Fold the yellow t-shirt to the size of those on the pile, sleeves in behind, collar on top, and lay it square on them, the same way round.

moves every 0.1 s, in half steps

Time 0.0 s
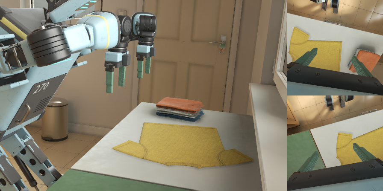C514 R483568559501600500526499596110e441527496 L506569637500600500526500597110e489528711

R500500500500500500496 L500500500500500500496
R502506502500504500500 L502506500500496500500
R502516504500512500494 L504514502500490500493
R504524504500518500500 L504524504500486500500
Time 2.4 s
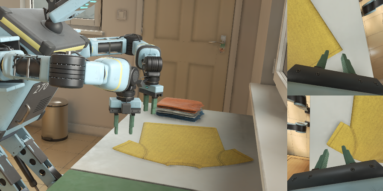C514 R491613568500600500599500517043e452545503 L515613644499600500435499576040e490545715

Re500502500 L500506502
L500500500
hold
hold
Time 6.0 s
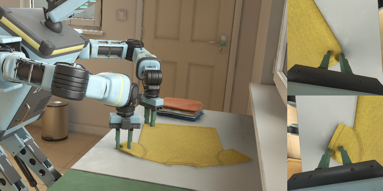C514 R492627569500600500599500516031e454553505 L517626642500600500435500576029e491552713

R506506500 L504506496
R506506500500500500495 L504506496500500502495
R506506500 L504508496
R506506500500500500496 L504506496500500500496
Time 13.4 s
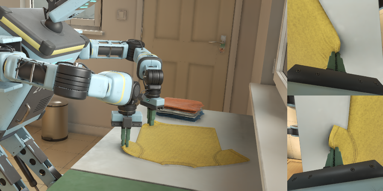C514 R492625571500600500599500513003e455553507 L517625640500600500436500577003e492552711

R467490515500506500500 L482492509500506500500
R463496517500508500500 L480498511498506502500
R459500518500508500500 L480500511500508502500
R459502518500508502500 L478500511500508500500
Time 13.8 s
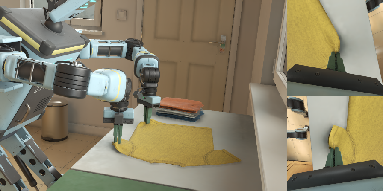C514 R485624575500600500600500508003e454552507 L513624643500600500440500580003e490551715

R457502518500508502500 L478500511500508500500
R457500518500508500500 L478500511500508500500
R459500518500508500500 L478500511500508500500
R463500519500506500500 L480500509500508502500
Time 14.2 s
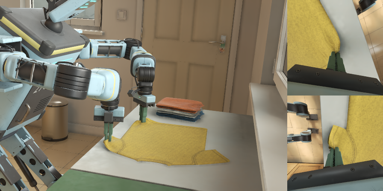C514 R475624579500600500600500501003e455553507 L508624645500600500445500584003e488551718

R465500517500506500500e506496508 L482502509500506502500
R469500513502506502500 L482500509500506500500
R474500511502506502500 L484500507
R478500509500504500500 L488500506500504500500
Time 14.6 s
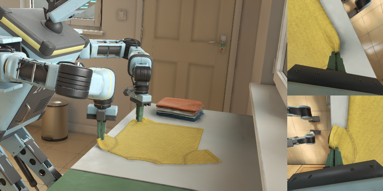C514 R469624583500600501600501497003e456553509 L504624647500600500449500586003e487552721

R488500506
hold
R500500500
hold
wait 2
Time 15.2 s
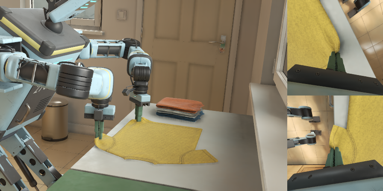C514 R467624583500600500600500496003e456553509 L503624648499600500450500587003e486552721

R506492498500502502500 L502496500502494502500
R514484497500504504500 L504494498502488504500
R520478497502506506500 L506492498502484504500
R520478495502506506500 L508492498502484506500
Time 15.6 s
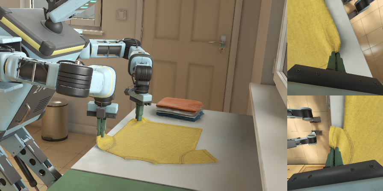C514 R470621583497600501600503494003e456552509 L504623647497600501443498582003e487552720

R522476495502506506500 L508490498504482508500e506490492
R524474495502506506500 L508490498504480508500e509488486
R526472493502506508500 L508490498504478508500
R528472491500506508500 L508490498506476508500
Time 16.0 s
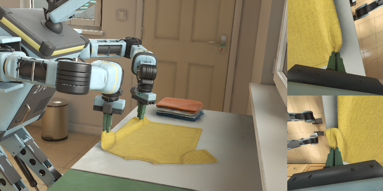C514 R475615582492600503599508489003e455549508 L506621647491600502432492573003e489550718

R530472493500508508500 L510488496506476508500
R530472493502508510500 L510488496506474510500
R532472493502508510500 L510490498508472510500
R534474491500508510500 L512492498510472510500
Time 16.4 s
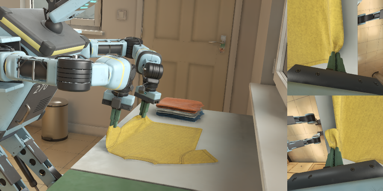C514 R482609580485599504597516484003e456548509 L508618646483598505420483557003e490549715

R534474491500510510500 L512490496510472510500
R534478491502510510500 L512492496510472510500
R536484491502508510500 L512494496510470508500
R536490491500508510500e509494518 L512496498512470508500
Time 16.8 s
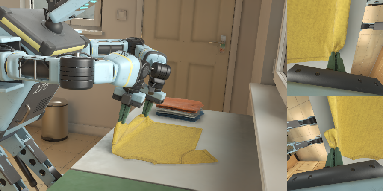C514 R489604578477597506594524477003e457547512 L510617646474596507411473537003e493549710

R536496491500510510500 L512498498512470510500
R536506491500510510500 L512502496514472511500
R534516491500508512500 L512504496514472509500
R534520491500508510500 L510506496514472509500
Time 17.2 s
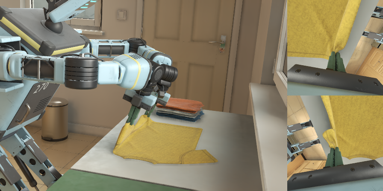C514 R497605575470595508590532471003e460548516 L513617645465593509408464513003e495550705

R534522491500508510500 L510508498514472509500
R534524491500508510500 L510510498516474509500
R532526493498508510500 L510510498516476509500e509502474
R530528493498508510500 L510508498514478507500e509500474
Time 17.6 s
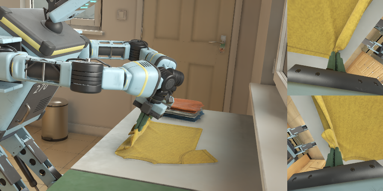C514 R505610573462592510585539465003e463552523 L515619644457589512410458490003e497551700

R530528493500508508500 L510506496514478507500
R530526493500506508500 L510508498514478507500
R526528493498506508500 L508510498514480505500
R526526495498506506500 L508510498512482504500
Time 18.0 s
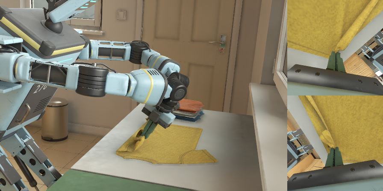C514 R511616572457589512580544460003e466557533 L518620644451586513415456471003e498552695

R522524495498506506500 L506508498512484504500
R522522495498504506500 L506508498512486504500
R522522495498504506500 L506506498510488504500
R518516497500504504500 L506506500508488504500
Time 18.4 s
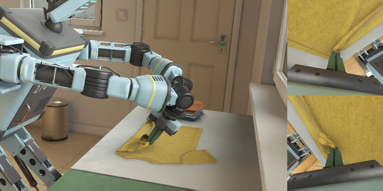C514 R516621570452587513576548457003e467562548 L519622643446583515421456458003e499554690

R508508498
L500502498502498500500
L500500498
hold
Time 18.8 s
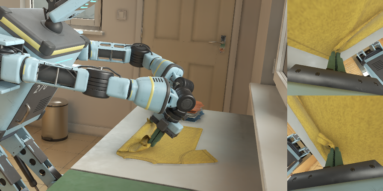C514 R517622570452587513576549456003e467563554 L519622643445582515423456454003e499555689

hold
hold
R506498498498500496509 L502496498500500500508
R510496496496500490516 L506494498500500500515
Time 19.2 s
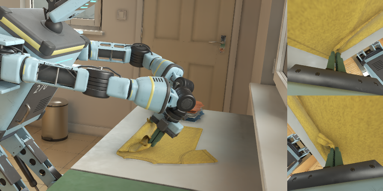C514 R517622570453587513576547456007e467563553 L520622643445582515423456454011e499555689

R510494496497500486500 L508494498
R510494496497500486507 L508494498500500500508
R512496498496500488500 L508494498
R512494498498500488500 L508494498
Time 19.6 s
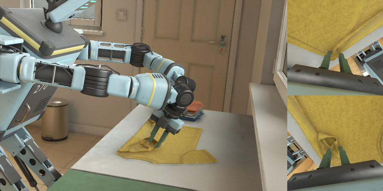C514 R520621569462592510581538455026e467559543 L521621643445582515423456454026e500554688

R512490496498500488500 L512490496498498492500
R514486493498502488504 L516486497497498484504
R518482495497500486500 L522482497495498478500
R522478493497500484503 L526478497495496474503
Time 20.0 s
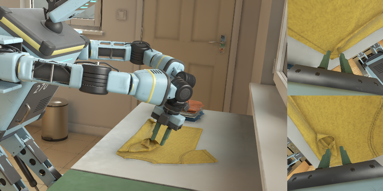C514 R523618568471596508584529454030e467556538 L525618642453588512419463454030e499551690

R524474493495500484500 L530474495495496472500
R528470491495500482503 L532472495493496468500
R528472491495500482500 L534472493491496468500
R526472491497500482503 L534472495493494468505e491466524
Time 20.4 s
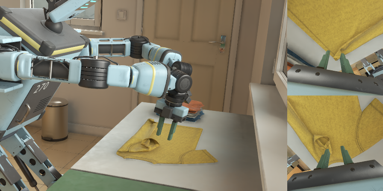C514 R529612566484599504587516453036e467551535 L532612641475597506414480453033e498545696

R524474493497500482500 L532472495495494470500e489470524
R524474493497500482500 L528474495495496472500e491480522
R520478495497500486500 L524480497495498478500e491488520
R516482497496500490500 L520484499495498482500e493490516
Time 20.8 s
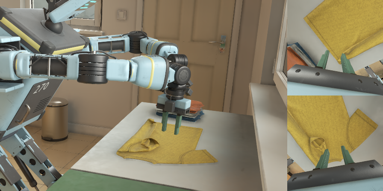C514 R534606565497600501588503453039e466547532 L538607640495600501413496451038e496540701

R510490498498500494500 L512490498e496494508
L504496498500500496500e498494502
R500502498
L500500500500500500500
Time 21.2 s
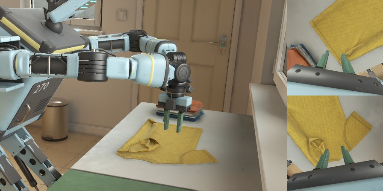C514 R535605565500600500588500453039e466545532 L540605639501600500413501450038e495539702

hold
hold
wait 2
L500500502
hold
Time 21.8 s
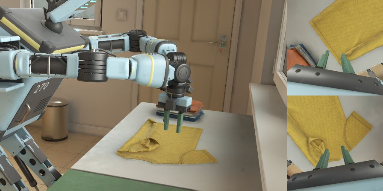C514 R535605564500600500588500453039e466546532 L540605640500600500413500450038e495539702

hold
hold
R486500505500510500497 L490500502500492500500
R474500511500520500500 L480500503500484500496
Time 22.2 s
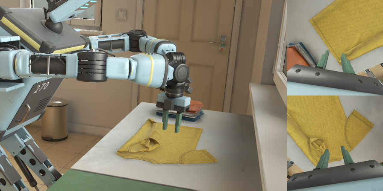C514 R533605565500600500586500448036e465545531 L538605640500600500415500447037e495539703

R468500511500524500496 L474500503500480500500
R468500511500524500494 L474500503500480500500
R468500511500526500500 L476502503500480500500
R467502513500528500497e491484480 L474502503500478500495
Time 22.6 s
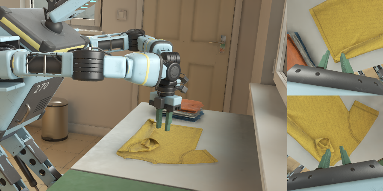C514 R526605568500600500574500433027e463544525 L533606641500600500425500434029e494538706

R467504513500528500500 L474502503500478500500
R468502511500528502497 L474502505500476500497
R468502511500528502500 L474504505500476500500
R470504511500530500497 L474504503500476500497
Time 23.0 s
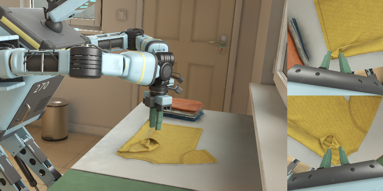C514 R519606571500600500557500418021e462541522 L527606642501600500438500421023e492538709

R470506511500532500500 L476504503500474502500
R472506511500532500500 L476504503500474502497
R474506509500532500500 L476506503500474500500
R474506509500532500495 L478508503500474500497
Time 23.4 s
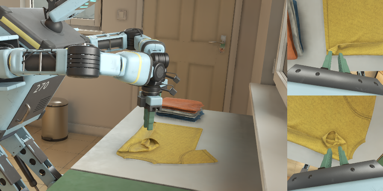C514 R513607573500600500536500407016e460540519 L521607643500600500455500411017e491538712

R476506509500532500500 L480508503500474500500
R476508509500532500500 L480508501500474500500
R478510507500532502500 L480510501500476500500
R480510507500532502500 L480510501500476502495e498498502
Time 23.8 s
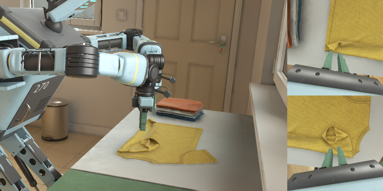C514 R508609575500600500512500401016e460540517 L517610643500600500473500404012e490539714

R482510505500530500500 L484510503500474502500e498498502
R484510505500530500497e498494498 L484510501500474500500e498502504
R486512505500530500500 L486512501500476500500e498500504
R488514506500530500500 L486514501500478500497
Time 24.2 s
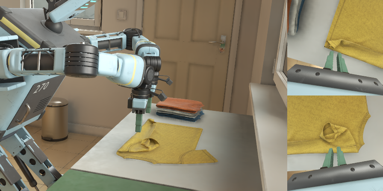C514 R504612577500600500488500401013e459539517 L514612644500600500492500400009e489538715

R490514502500528500500 L488512502500478500500
R490514502500526500500 L490514500500478500500
R490520502500526500500 L490518500500480500500
R492528502500524500500 L490524500500482500500
